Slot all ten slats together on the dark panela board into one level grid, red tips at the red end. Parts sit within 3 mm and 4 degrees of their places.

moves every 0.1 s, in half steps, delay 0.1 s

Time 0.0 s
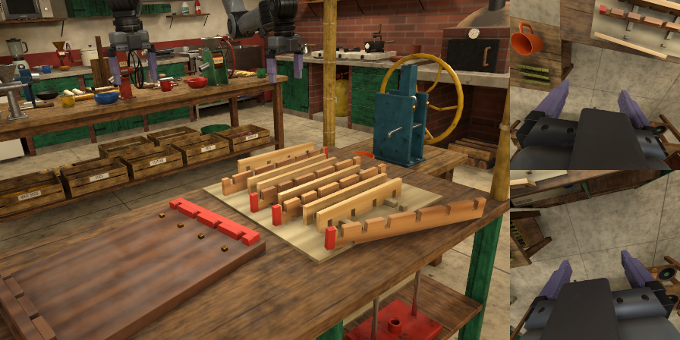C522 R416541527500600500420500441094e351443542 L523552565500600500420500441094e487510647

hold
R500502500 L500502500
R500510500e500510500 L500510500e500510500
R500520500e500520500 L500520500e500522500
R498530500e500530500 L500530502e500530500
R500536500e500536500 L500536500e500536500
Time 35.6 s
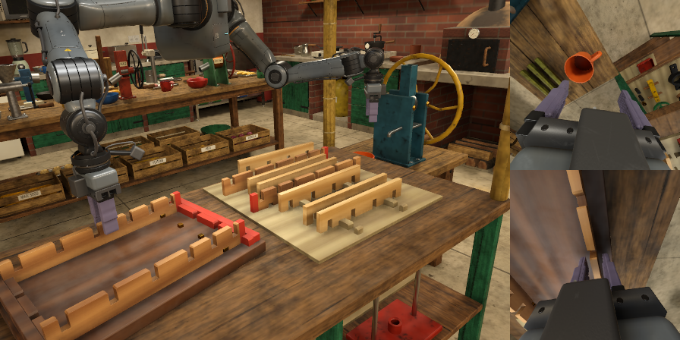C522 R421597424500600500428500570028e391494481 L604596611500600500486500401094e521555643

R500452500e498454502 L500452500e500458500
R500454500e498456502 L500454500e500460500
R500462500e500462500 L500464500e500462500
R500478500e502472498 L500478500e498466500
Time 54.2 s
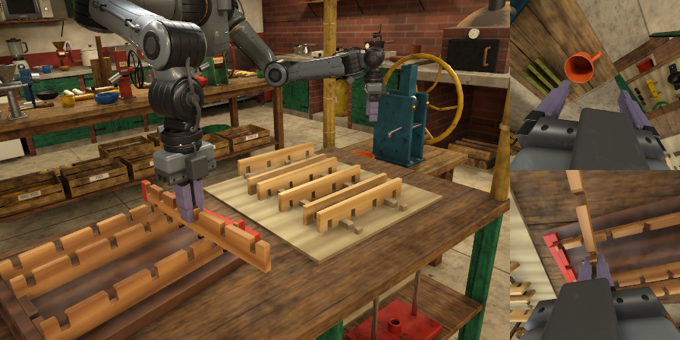C522 R468586406500600500418500443011e426493460 L604598611500600500486500401094e521556643

R463500486500574500500e490492502 Le502500500
R463502486500576500500e492488504
R465500486500576500500
R465500488498576500500
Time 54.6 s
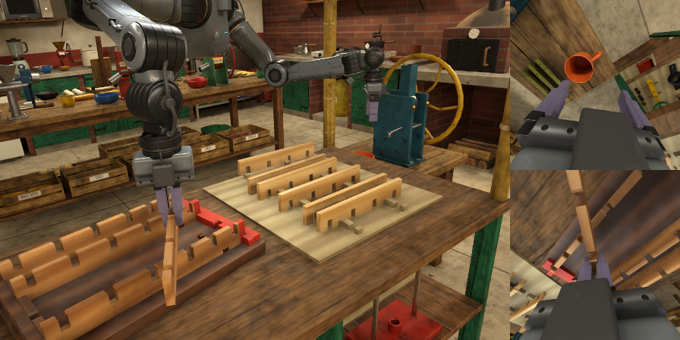C522 R460587402500600500400500497011e424492461 L604598611500600500486500401094e521557643

R463504490500576500500
R463506490500576500500
R463508490500574500500
R463512490500568500500
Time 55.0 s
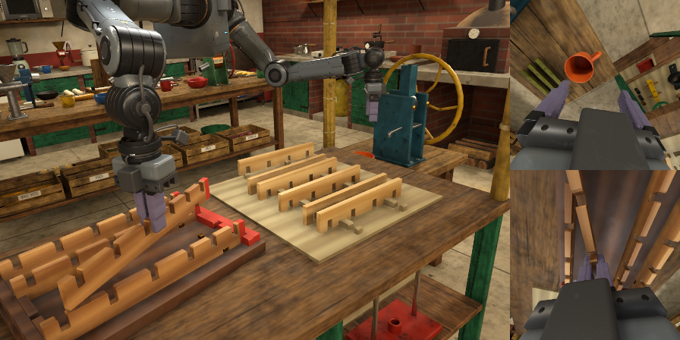C522 R452588400500600500415500553011e421493462 L604598611500600500486500401094e521557643

R472526493500542500500
R484536497498516500500e498518500
R494524500498504500500e498518498
R498508500
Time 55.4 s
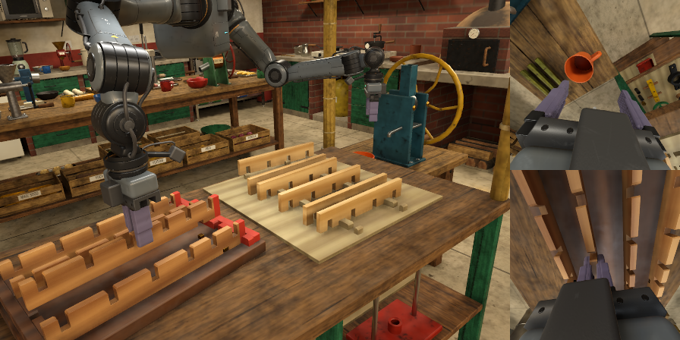C522 R447594399500600500428500569011e421496462 L604598611500600500486500401094e521556643

hold
hold
hold
hold
R502502502504502498500
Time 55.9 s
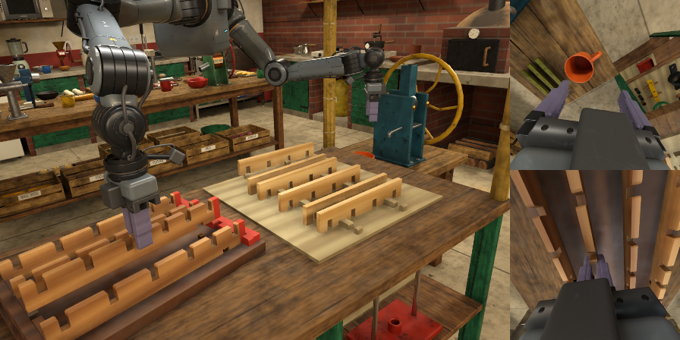C522 R447594399500600500428500569011e421496462 L604598611500600500486500401094e521556643

R504508502506502498500
R504510500504500498500
R502512498502500498500
R496510498
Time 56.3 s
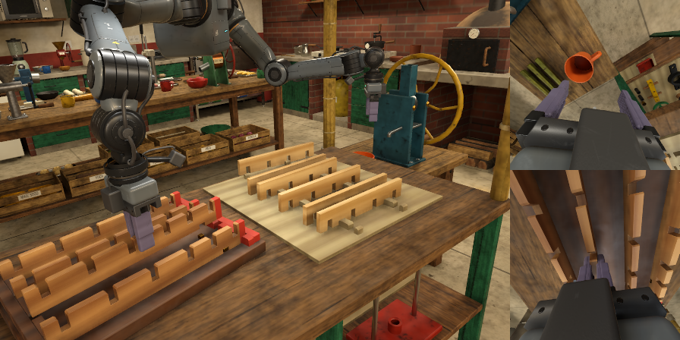C522 R448596399502600503428500570011e424497461 L604598611500600500486500401094e521556643

R496506496
R498506496
R500508498498500502500
R500512502496500504500
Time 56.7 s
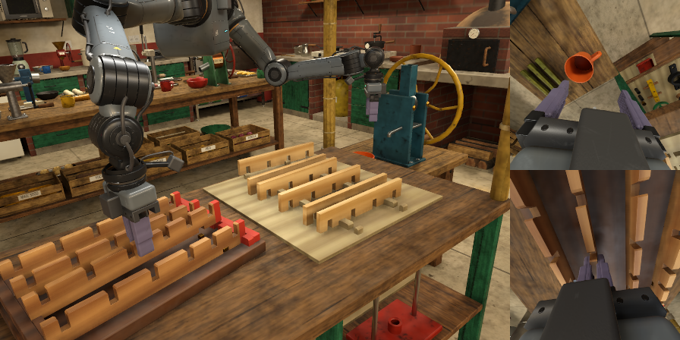C522 R448598399502600503428500570011e425497461 L604598611500600500486500401094e521556643

R500514502
R502512502496500502500
R502510502
hold
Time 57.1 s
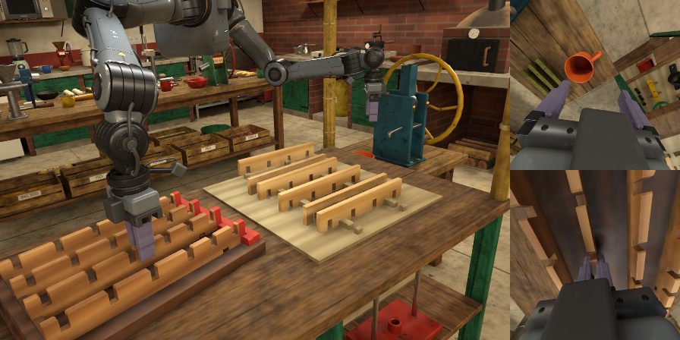C522 R448601399500600500428500570011e424498461 L604598611500600500486500401094e521555643

hold
R502504500500500500517
hold
hold
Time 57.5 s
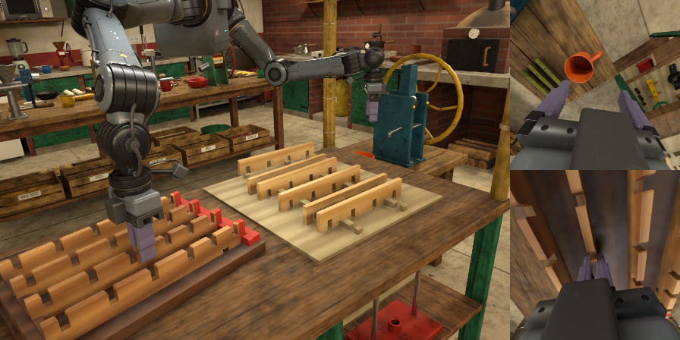C522 R448601399500600500428500570011e425497461 L604598611500600500486500401094e521555643

hold
hold
R500500500
hold
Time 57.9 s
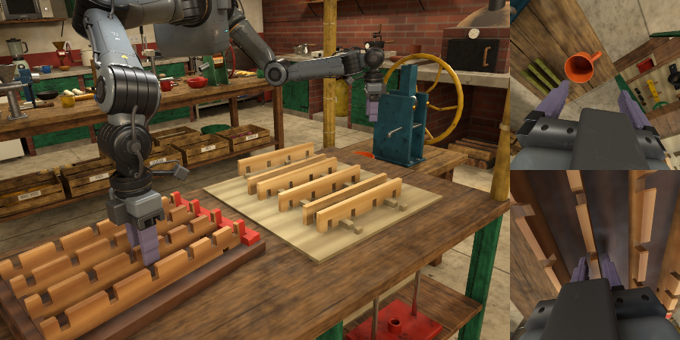C522 R448601399500600500428500570028e425498461 L604598611500600500486500401094e521556643

hold
hold
R500476500
R504452506500498500500
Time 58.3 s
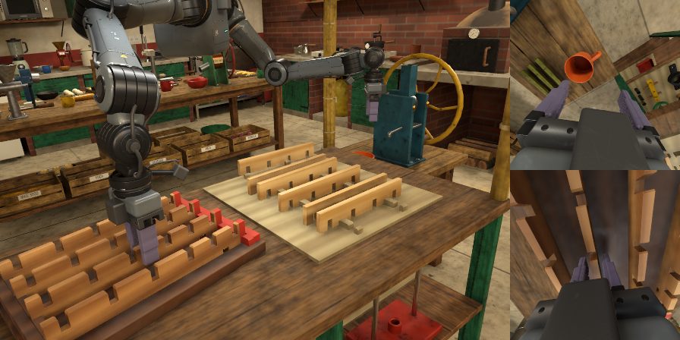C522 R448599399500600500428500570028e424497461 L604598611500600500486500401094e521556643

R528450533500482500500e460498512
R553460562500464500500
R563476573502446500500
R561490571502432500500
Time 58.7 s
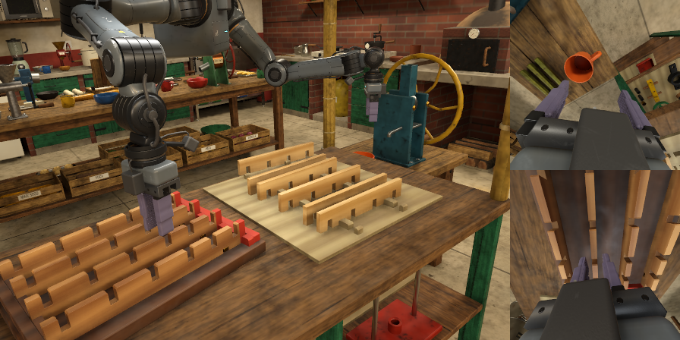C522 R457590410500600500413500549028e415496464 L604598611500600500486500401094e521556643

R561496569500428500500
R561500571500426500500
R561500573502426500500e506498498
R563500571502428500500e514502493
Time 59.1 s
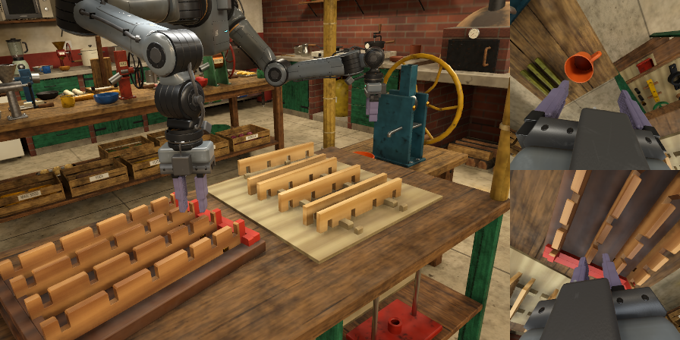C522 R471590426500600500400500494028e415494465 L604598611500600500486500401094e521555643

R563500569502428500500e518498493
R561500571502426500500e526498489
R561500571500428500500
R563500571500428498500
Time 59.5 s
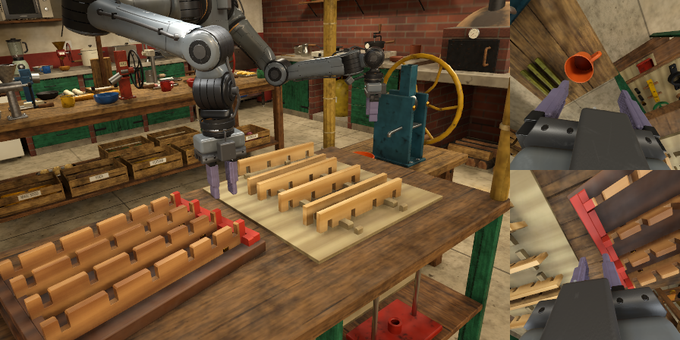C522 R485590442500600500419499442028e420494462 L604598611500600500486500401094e521555643

R561500571502428500500
R561500571502428500500
R561500569500428500500
R561500569500426500500
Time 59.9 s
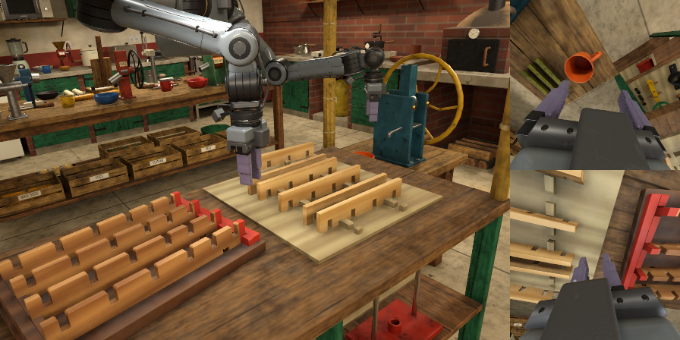C522 R498590458500600500463500407028e431493459 L604598611500600500486500401094e521555643

R561500571502426500500
R561500571502428500500
R561502569500428500500
R561504569500428500500
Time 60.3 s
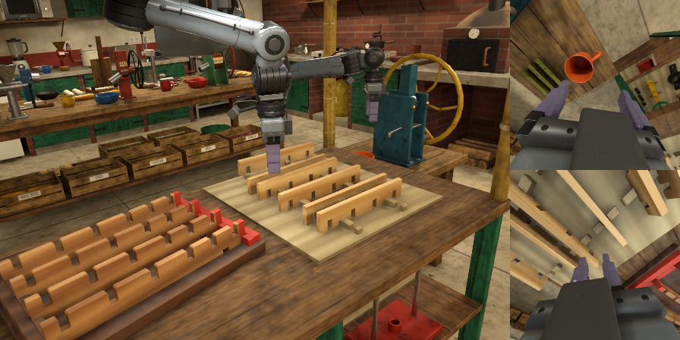C522 R512590474500600500519500402028e447493457 L604598611500600500486500401094e521555643

R561508571500432500500
R559514569500442500500
R544524552502464500500e568504507
R528528533502484498500
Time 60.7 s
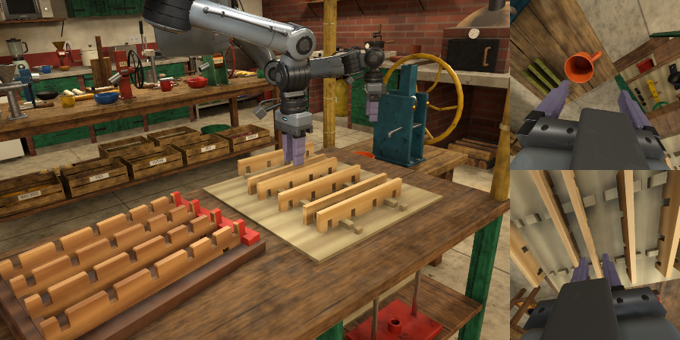C522 R524594488499600500558501418028e465495458 L604598611500600500486500401094e521555643

R513516513500496498500
hold
hold
hold
hold
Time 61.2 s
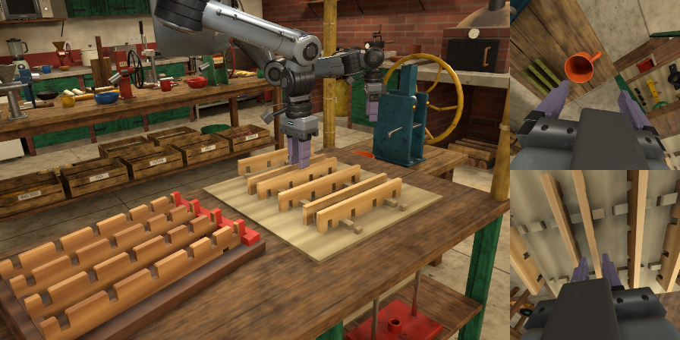C522 R526596490500600500559500419028e467496458 L604598611500600500486500401094e521555643

R500524500
R498546500
R498544502
R500530500
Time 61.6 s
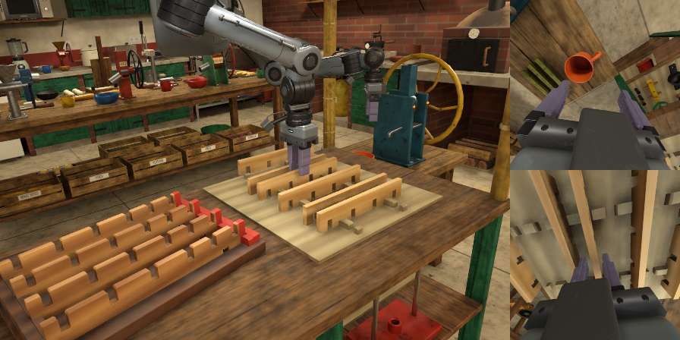C522 R525603490500600500559500419028e469498459 L604598611500600500486500401094e521555643

hold
R500504500
hold
R498500500500500500471
hold
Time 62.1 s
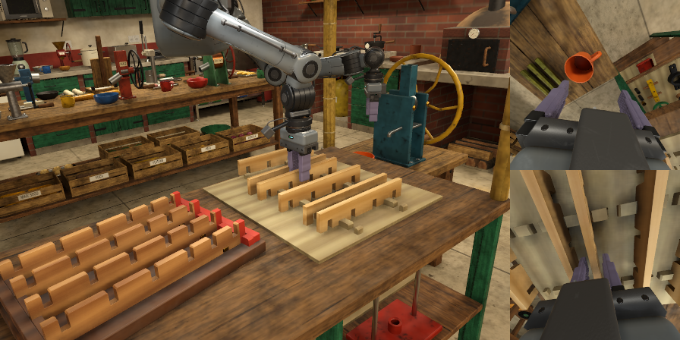C522 R525605490500600500559500419028e470498459 L604598611500600500486500401094e521555643

hold
hold
hold
hold
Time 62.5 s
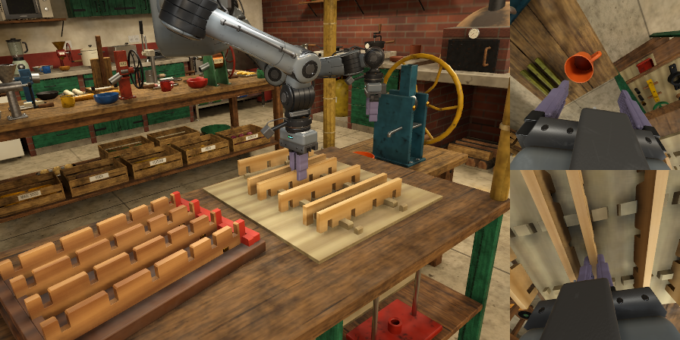C522 R525605490500600500559500419011e470498459 L604598611500600500486500401094e521555643

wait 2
R502480500
R502456500
R502440500
R500434500
